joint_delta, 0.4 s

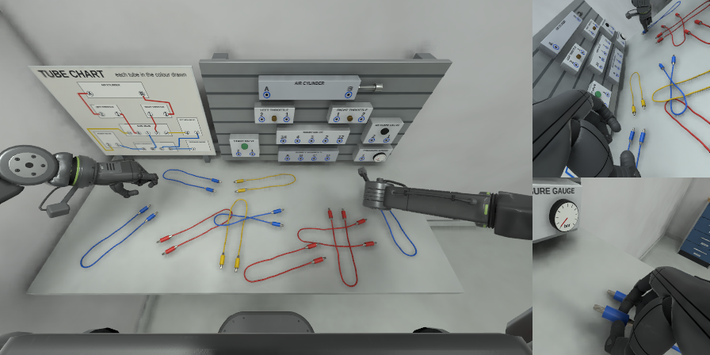R joints 72 59 -111 102 26 -74 158, 513 -368 22, 40 7 -91, 19 -98 1, 2, tips 15 28 90, 15 49 91, 5 38 53, -8 35 48, -18 34 43. L joints 116 92 -125 120 112 -44 -49, 420 306 195, 16 -7 -98, -47 87 -14, 14, tips 14 -21 91, 14 -58 91, 5 -36 63, -8 -34 56, -18 -33 50. Torso joints 710. Base. Head 0 52. Camera 128 0 614, 62 0 -78, 0 -100 0

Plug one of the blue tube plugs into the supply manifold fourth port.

R506570546547549613525498t501506498i501494497m500500500r499501499l500501499 L500501500500500500500501t500501500i500500500m500500500r500500500l500500500 B500500500 E500499
